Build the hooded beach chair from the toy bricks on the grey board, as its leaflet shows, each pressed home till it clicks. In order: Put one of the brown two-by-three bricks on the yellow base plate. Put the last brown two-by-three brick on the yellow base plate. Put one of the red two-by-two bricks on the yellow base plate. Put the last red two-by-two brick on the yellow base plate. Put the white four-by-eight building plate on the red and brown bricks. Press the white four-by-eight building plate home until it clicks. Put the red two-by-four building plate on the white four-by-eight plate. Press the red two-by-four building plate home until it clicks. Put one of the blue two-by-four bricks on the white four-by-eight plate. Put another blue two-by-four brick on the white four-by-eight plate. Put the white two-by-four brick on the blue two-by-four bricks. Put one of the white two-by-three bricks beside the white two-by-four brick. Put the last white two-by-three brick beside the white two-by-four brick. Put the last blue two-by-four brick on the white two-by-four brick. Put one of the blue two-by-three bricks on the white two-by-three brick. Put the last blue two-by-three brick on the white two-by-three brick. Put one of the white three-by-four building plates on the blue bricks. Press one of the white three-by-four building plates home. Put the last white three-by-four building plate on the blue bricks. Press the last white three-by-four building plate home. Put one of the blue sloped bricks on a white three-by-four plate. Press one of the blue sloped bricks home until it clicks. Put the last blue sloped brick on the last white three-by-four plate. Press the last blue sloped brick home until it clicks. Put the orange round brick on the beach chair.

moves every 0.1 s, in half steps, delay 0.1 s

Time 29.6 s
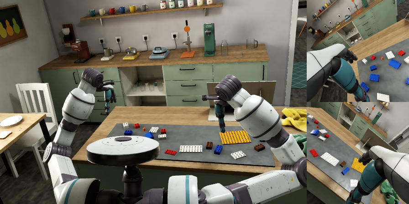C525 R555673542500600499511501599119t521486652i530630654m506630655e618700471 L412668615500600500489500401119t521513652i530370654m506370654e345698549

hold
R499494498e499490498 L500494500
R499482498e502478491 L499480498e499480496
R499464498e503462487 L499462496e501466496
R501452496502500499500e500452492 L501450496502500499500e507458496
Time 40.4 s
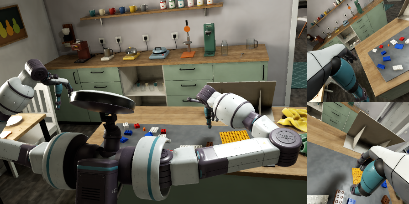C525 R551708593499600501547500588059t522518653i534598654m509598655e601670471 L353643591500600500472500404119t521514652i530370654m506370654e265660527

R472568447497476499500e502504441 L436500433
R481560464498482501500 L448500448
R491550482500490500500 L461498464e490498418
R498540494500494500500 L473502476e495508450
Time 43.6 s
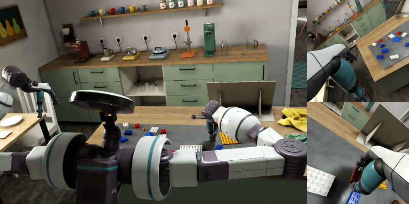C525 R557721591500600499528501596043t522526653i534589655m509589655e601672462 L339643576500600500472500404119t521514652i530370654m506370654e260659497

R609488544500484500500
R613498545500482500500
R611500545502482499500
R604506542502484499500
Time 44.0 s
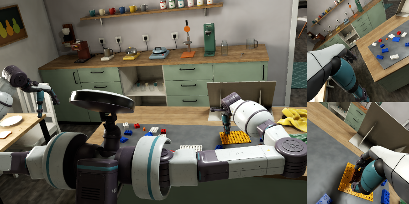C525 R580719601500600499515501599043t522526653i534589655m509589655e601672463 L340643577500600500472500404119t521514652i530370654m506370654e260658497

R593512538502486499500
R575520530502490499500
R557526522502494499500e500502515
R531528513502496499500
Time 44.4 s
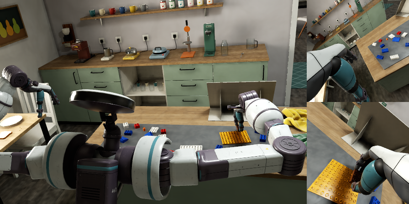C525 R597723608499600499507501600043t522526653i534589655m509589655e601673468 L340643577500600500472500404119t521514652i530370654m506370654e260659497

R512526504501498497500
R502518499
hold
hold
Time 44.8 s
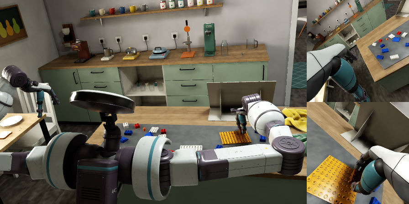C525 R599727608500600499506501600043t522526653i534589655m509589655e601674468 L339643576500600500472500404119t521514652i530370654m506370654e260659498

R499502503
R499506503502502499500
R499512503
R500516500
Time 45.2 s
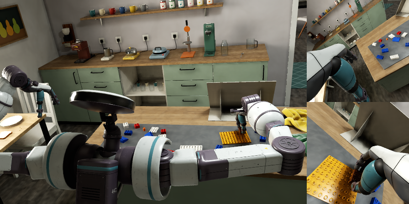C525 R599728609500600500507500600043t522526653i534589655m509589655e601674468 L339643577500600500472500404119t521514652i530370654m506370654e260659498

R500516500
R500512500
R500508500
R500508500
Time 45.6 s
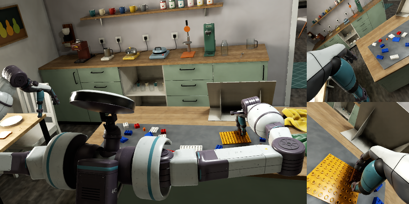C525 R599731609500600500506500600043t522526653i534589655m509589655e601675468 L340643576500600500472500404119t521514652i530370654m506370654e260659498

R500506500
hold
hold
R500512500t503522495i499489498m499489497
R500518500t504531492i498485497m499485495
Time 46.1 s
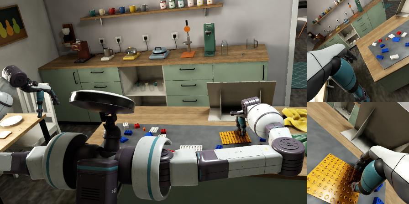C525 R599731609500600501506499600043t522526653i534589655m509589655e601675468 L339643576500600500472500404119t521514652i530370654m506370654e260659498

R500522500
R500526500t504532491i498484496m499484495
R502526499
Rt503532491
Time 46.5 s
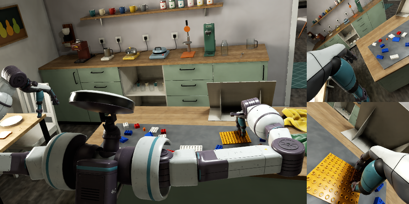C525 R599732609500600501506499600041t521527653i533588654m508589654e601675468 L339643576500600500472500404119t521514652i530370654m506370654e260659498

hold
hold
R500528500
R502530499
R502530499
